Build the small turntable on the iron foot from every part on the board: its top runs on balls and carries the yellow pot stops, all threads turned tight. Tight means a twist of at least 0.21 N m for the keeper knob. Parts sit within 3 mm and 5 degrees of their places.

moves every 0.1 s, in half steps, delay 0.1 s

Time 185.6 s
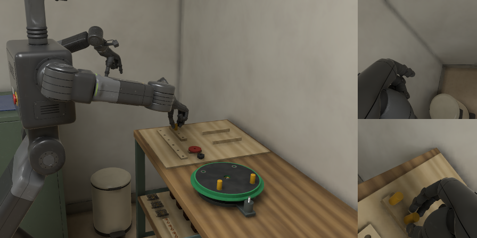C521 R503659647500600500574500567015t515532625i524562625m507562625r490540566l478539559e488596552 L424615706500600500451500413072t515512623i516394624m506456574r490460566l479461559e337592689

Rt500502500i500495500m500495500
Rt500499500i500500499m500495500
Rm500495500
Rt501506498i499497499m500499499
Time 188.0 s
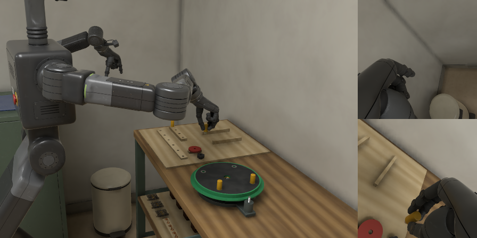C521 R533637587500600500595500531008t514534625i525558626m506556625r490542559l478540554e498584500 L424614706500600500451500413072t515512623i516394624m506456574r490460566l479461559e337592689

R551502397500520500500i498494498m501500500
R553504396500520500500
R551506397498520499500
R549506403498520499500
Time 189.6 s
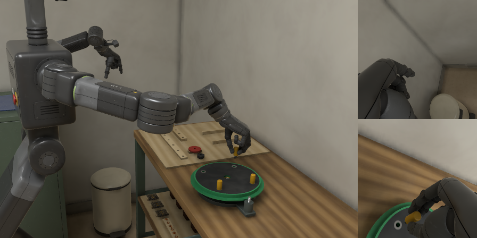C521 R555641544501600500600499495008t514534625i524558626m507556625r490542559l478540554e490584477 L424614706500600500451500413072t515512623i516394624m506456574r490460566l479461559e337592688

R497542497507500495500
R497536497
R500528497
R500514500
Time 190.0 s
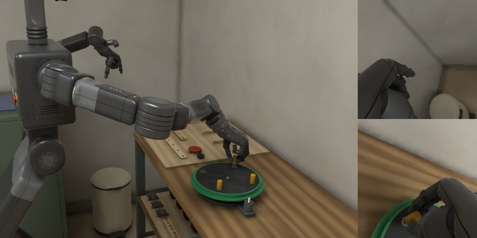C521 R555649544504600504600497495008t514534625i524558626m507556625r490542559l478540554e489587475 L424614706500600500451500413072t515512623i516394624m506456574r490460566l479461559e337592688

hold
Rt503507498
hold
hold
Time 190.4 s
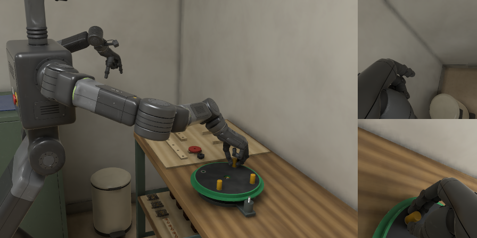C521 R555651544504600504600496495008t514534625i524558626m507556625r490542559l478540554e489588476 L424614706500600500451500413072t515512623i516394624m506456574r490460566l479461559e337592688

hold
hold
R500498500
hold
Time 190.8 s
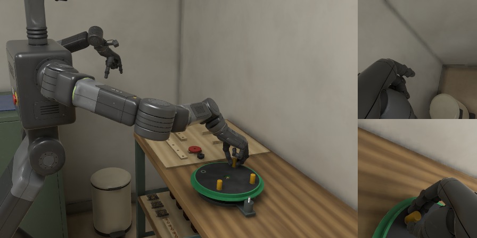C521 R555651544504600504600496495008t515534625i524558626m507556625r490542559l478540554e489588476 L424614706500600500451500413072t515512623i516394624m506456574r490460566l479461559e337592689

R500498500
hold
hold
Rt501503499i499497499
R500500500t500501500i500499500
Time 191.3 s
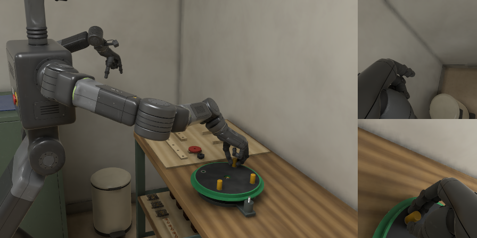C521 R555651544504600504600496495008t515534625i524558626m507556625r490542559l478540554e489588476 L424614706500600500451500413072t515512623i516394624m506456574r490460566l479461559e337592689

Rt500499500i500501500m500501500
Rt500498500i500502500m500502500
Rt500498500i500502500m500503500
R498496499t500497500i500503500m500504500
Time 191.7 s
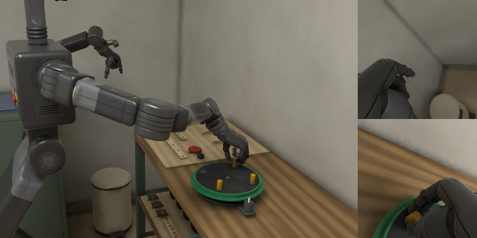C521 R555651544504600504600496495011t514532625i524560626m507557625r490542559l478540554e489588476 L424614706500600500451500413072t515512623i516394624m506456574r490460566l479461559e337592689

R498478499t501496500i500506499m500507500r500500502l500500502
R496460505i500504499r500498503l500499504
R485454527t500499499r500498504
R471462554500498500500t500499500i500501500m500502500r500498503l501499503
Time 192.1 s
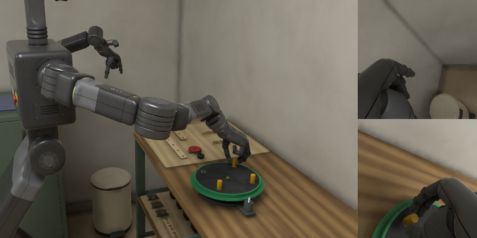C521 R555648545504600504600496495021t515529625i524565625m507564625r490541561l478540556e489586476 L424614706500600500451500413072t515512623i516394624m506456574r490460566l479461559e337592689

R459476581500492500500t500499500r500500502l501500502
R452488598500484500500r500500502
R449494606500478500500
R447496604497478500500r500500502
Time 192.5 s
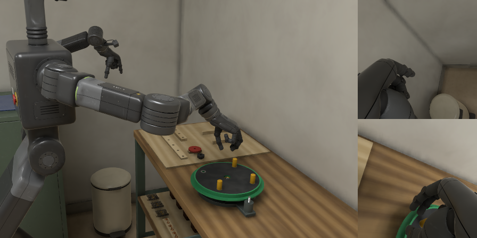C521 R548642559504600504600496501023t515528624i524566625m507566625r490540564l479539559e492586483 L424614706500600500451500413072t515512623i516394624m506456574r490460566l479461559e337592688

R447500602497478500500
R447502604499478502500
R447502604500478500500e516502578
R447502604500478500500
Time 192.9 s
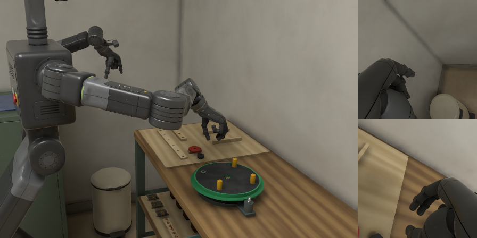C521 R537642581503600503599497516023t515528624i524566625m507566625r490540566l479539559e497588497 L424614706500600500451500413072t515512623i516394624m506456574r490460566l479461559e337592689

R447504602500478500500
R446506603499478502500
R447506602499480502500
R449506603500478500500
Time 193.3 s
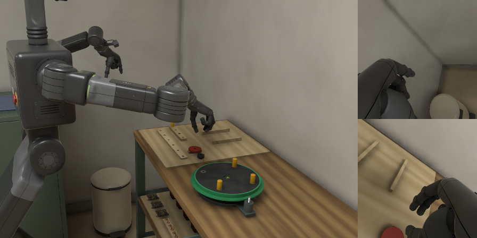C521 R527644602502600503595497531023t515528624i524566625m507566625r490540566l479539559e499589513 L424614706500600500451500413072t515512623i516394624m506456574r490460566l479461559e337592689

R449506603500478500500
R447506602500478500500
R447506602498478499500
R447506602500478500500
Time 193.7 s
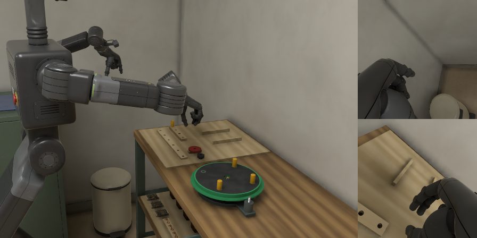C521 R516645624501600502589498545023t515528624i524566625m507566625r490540566l479539559e497590532 L424615706500600500451500413072t515512623i516394624m506456574r490460566l479461559e337592689

R447504602500478500500
R448504600500478500500
R453504591500480500500
R459504578500480500500
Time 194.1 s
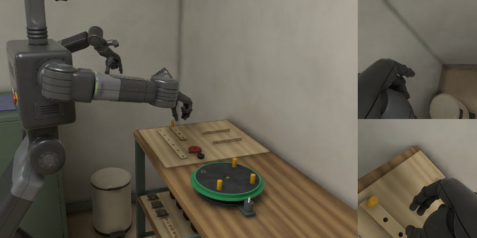C521 R506647645501600501581499558023t515528624i524566625m507566625r490540566l479539559e490590550 L424615706500600500451500413072t515512623i516394624m506456574r490460566l479461559e337592689

R467504558500478500500
R477500541500480500500
R489498519500488500500
R495498506
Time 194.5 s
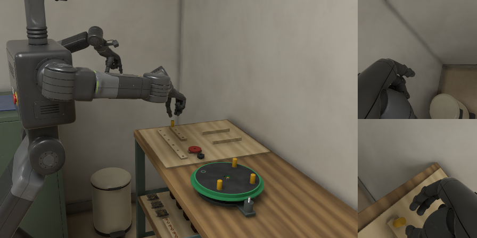C521 R499648658500600500572500569023t515528624i524566625m507566625r490540566l479539559e484591561 L424615706500600500451500413072t515512623i516394624m506456574r490460566l479461559e337592689

R498498499
hold
hold
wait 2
R499498494
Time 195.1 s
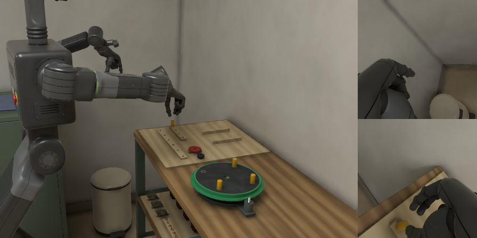C521 R499648659500600500571500571023t515528624i524566625m507566625r490540566l479539559e483591562 L424615706500600500451500413072t515512623i516394624m506456574r490460566l479461559e337592689

hold
hold
hold
R498512493
R498526490
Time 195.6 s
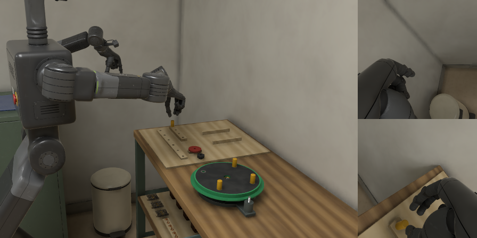C521 R499648659500600500571500571023t515528624i524566625m507566625r490540566l479539559e483591562 L424615706500600500451500413072t515512623i516394624m506456574r490460566l479461559e337592689

R498540490
R499542494t500503500i500497500m500498500
R500536497t500505500i500495500m500495500
R500526497t500505500i500495500
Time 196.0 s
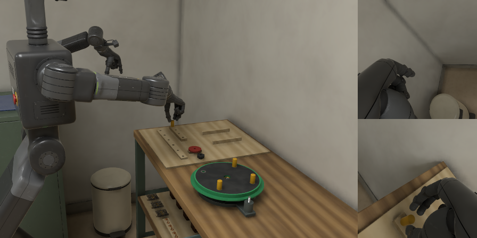C521 R499655658500600500571500571022t515528624i524565625m507566625r490540566l479539559e483594561 L424615706500600500451500413072t515512623i516394624m506456574r490460566l479461559e337592689

R497512497t500505500i499495500m500495500
Rt500505500i499495500m500495500
Rt500505500i500495500m500495500
R500498497t500499500i500499500m500495500
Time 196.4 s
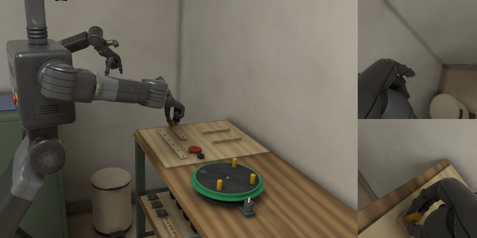C521 R499659658500600500571500571011t515533625i524560626m507559625r490540566l479539559e482596562 L424615706500600500451500413072t515512623i516394624m506456574r490460566l479461559e337592689

Rt501505498i499497499m499499499r500501499
Rt501508497i499497498m499499498r500500497l500500498
Rt501507498i500498499m500500499
R500488497r500500497l500500497
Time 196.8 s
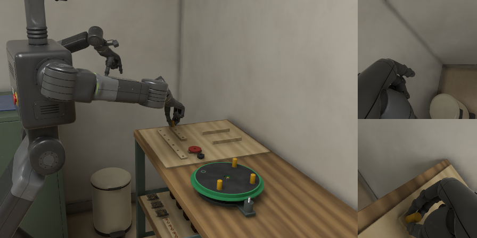C521 R499659658500600500571500571009t515534624i524558626m506558625r490540565l479539559e482596562 L424615706500600500451500413072t515512623i516394624m506456574r490460566l479461559e337592689

R500468497t500504499i499497499e504492498
R501444493i499496499m500498499r500501498l500501498
R502426488
R507416470500504500500
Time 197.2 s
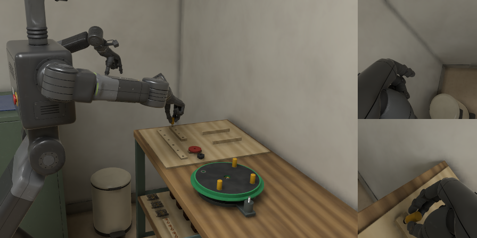C521 R499654658500600500571500571009t515534624i524559626m507559625r490540562l478540556e483594561 L424615706500600500451500413072t515512623i516394624m506456574r490460566l479461559e337592689

R513420443500512500500
R518436416500518500500t501505499r500501499
R523464397500520500500t501506499l501500499
R526484387499520502500r500501498
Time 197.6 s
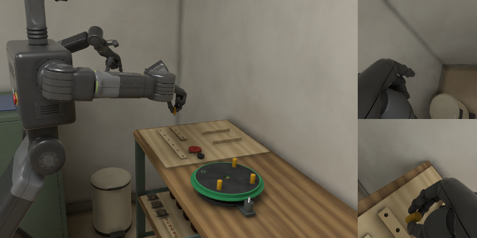C521 R501639648501600500575499566009t515534624i524559626m507558625r490541561l478540555e490586552 L424615706500600500451500413072t515512623i516394624m506456574r490460566l479461559e337592689

R529494384499522502500e533502407
R526496384499522502500t501506498l500500499
R525498385499522502500
R525498385500520500500
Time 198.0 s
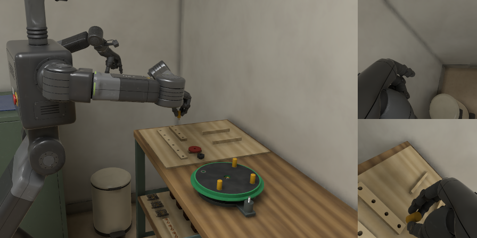C521 R506637626500600500584500554009t515535625i524559626m507558625r490542559l479540554e497586533 L424614706500600500451500413072t515512623i516394624m506456574r490460566l479461559e337592689

R525498385500520500500
R525500385499520502500
R528500385499522502500
R528500385499522502500
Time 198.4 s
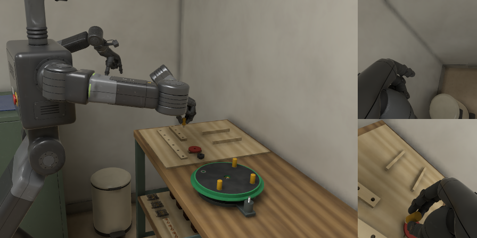C521 R511637603500600501591499542009t515535624i524559626m507558625r490542559l479540554e499585513 L424614706500600500451500413072t515512623i516394624m506456574r490460566l479461559e337592689

R528500385500522500500
R525500385500520500500
R525500385498520499500
R526502387497520500500
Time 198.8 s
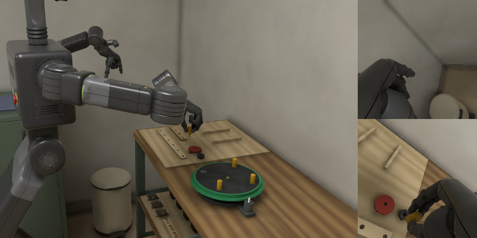C521 R516637580500600501596500528009t515535624i524559626m507558625r490542559l479540554e496584493 L424614706500600500451500413072t515512623i516394624m506456574r490460566l479461559e337592689

R526504387499522502500
R526504387500522500500
R527504390500520500500
R524506395500520500500
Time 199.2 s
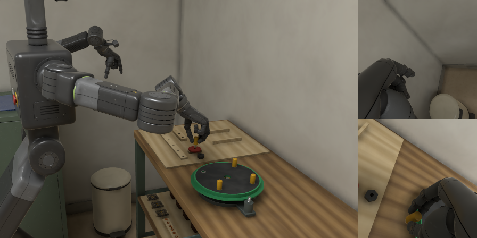C521 R521638558500600500599500513009t515535624i524559626m507558625r490542559l479540554e489583475 L424614706500600500451500413072t515512623i516394624m506456574r490460566l479461559e337592689

R521506406499520502500
R517506423500520500500
R516504440500522500500
R511502462498518499500
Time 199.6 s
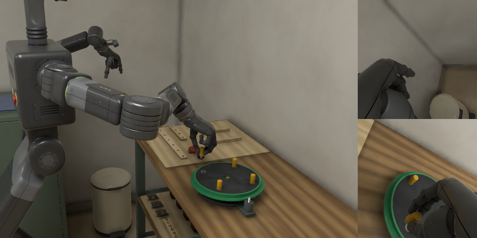C521 R526639539500600500600500499009t515535624i524559626m507558625r490542559l479540554e480582462 L424614705500600500451500413072t515512623i516394624m506456574r490460566l479461559e337592689

R505500481
hold
hold
Ri499495498
hold
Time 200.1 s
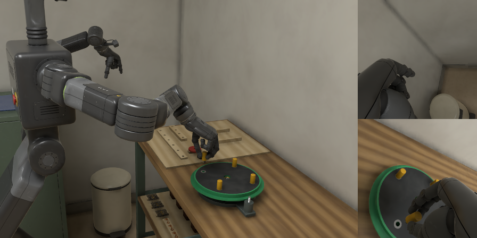C521 R527640534501600500600499491009t515535624i524559626m507558625r490542559l479540554e479582460 L424614706500600500451500413072t515512623i516394624m506456574r490460566l479461559e337592689

hold
R502498501
R503500503
hold
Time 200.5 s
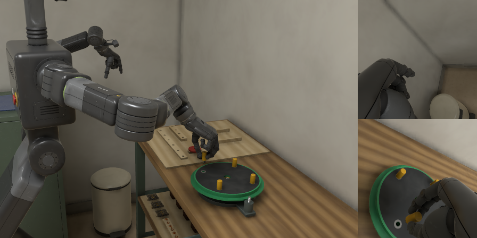C521 R527640534501600499600499491009t515534624i524558625m507558625r490542559l479540554e479582460 L424614705500600500451500413072t515512623i516394624m506456574r490460566l479461559e337592689

hold
R500498500502500501500
hold
R500500500
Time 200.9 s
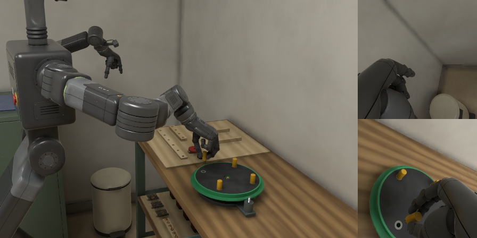C521 R527640534500600500600500491009t515534624i524558625m507558625r490542559l479540554e479582461 L424614706500600500451500413072t515512623i516394624m506456574r490460566l479461559e337592689

R498514499
R497530497
R497542497
R498544499
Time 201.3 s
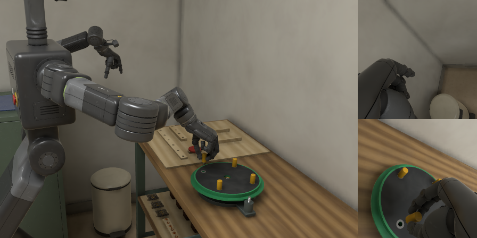C521 R527642534500600500600500491009t515534624i524558625m507558625r490542559l479540554e479582461 L424614706500600500451500413072t515512623i516394624m506456574r490460566l479461559e337592689

R500536500
R500526500
R498514499
hold
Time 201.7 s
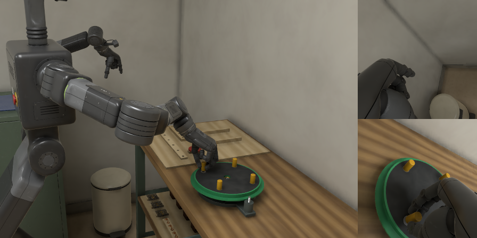C521 R527650534500600500600500491009t515534624i524558625m507558625r490542559l479540554e479585461 L424614705500600500451500413072t515512623i516394624m506456574r490460566l479461559e337592689

hold
R500498500
hold
Rt501503499i499498499
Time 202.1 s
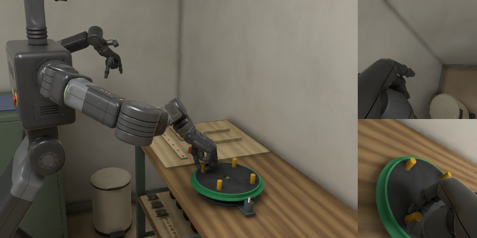C521 R526651534500600500600500491009t515534624i524558625m507558625r490542559l479540554e479585461 L424614706500600500451500413072t515512623i516394624m506456574r490460566l479461559e337592689

R500500500t500501500i500499500m500499500
Rt500499500i500501500m500501500
Rt500498500i500502500m500502500
Rt500498500i500503500m500503500
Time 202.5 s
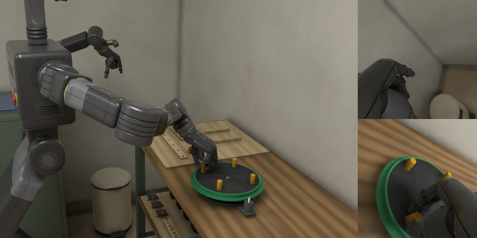C521 R526651534500600500600500491011t515533625i524559626m507559625r490542559l479540554e479585461 L424614706500600500451500413072t515512623i516394624m506456574r490460566l479461559e337592689

Rt500497500i500503500m500503500
R500492500t500497500i500504500m500504500r500499502l500500501
R500478500r500500502l500499503
R501464506r500500502l501498503
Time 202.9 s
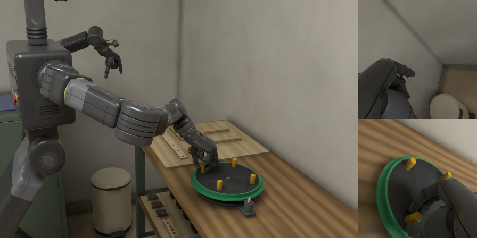C521 R526651534500600500600500491017t514530624i524563625m507562625r490542559l479540554e479585461 L424614706500600500451500413072t515512623i516394624m506456574r490460566l479461559e337592689

R499458517m500501500r500500502l501498503
R498462537500494500500t501495500i500505500m500505500l500500502
R496474561500482500500t501490500i500510500m500511500r499500502l500500502e527494533
R496490577500470500500t500485500i500515500m500515500r499500502
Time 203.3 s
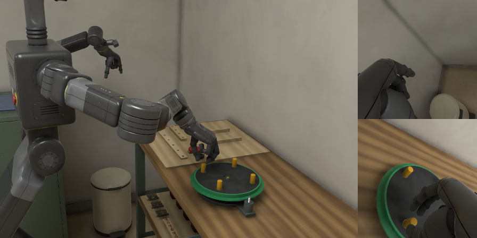C521 R526643537500600500600500493022t515528624i524566625m507565625r490541562l479538557e481584463 L424614705500600500451500413072t515512623i516394624m506456574r490460566l479461559e337592689

R494502586500462500500t500483500i500516500m500516500r500500502l500500502
R493508587500460500500t500488500
R493512587500460500500r500499501
R494512586500460500500r500499501
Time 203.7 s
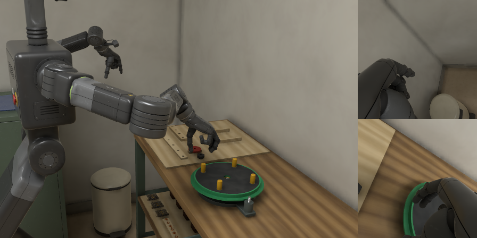C521 R525643554500600500599500516058t515510625i524584625m507583625r490541565l478539560e487584472 L424614706500600500451500413072t515512623i516394624m506456574r490460566l479461559e337592689

R493514587500460500500
R494516586500460500500r500500501
R492518585501460498500
R494516583501460498500
